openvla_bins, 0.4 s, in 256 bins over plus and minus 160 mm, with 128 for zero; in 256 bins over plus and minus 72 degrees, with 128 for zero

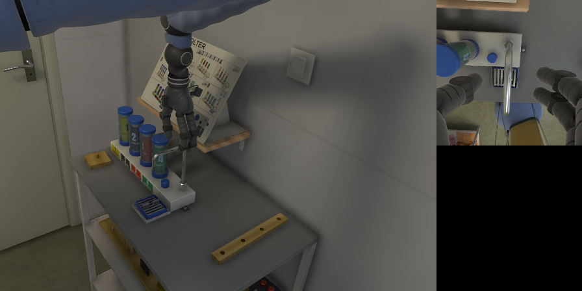R -126 -18 1124, -8 85 51, 61 45 -65, 69, tips 0 -47 177, 15 45 178, -15 45 178. Base. Camera 814, 8 -86 -51

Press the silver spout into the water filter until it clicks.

151 128 78 128 128 128 117 128 128 128 128 128 128 128 128 128 128 128 128
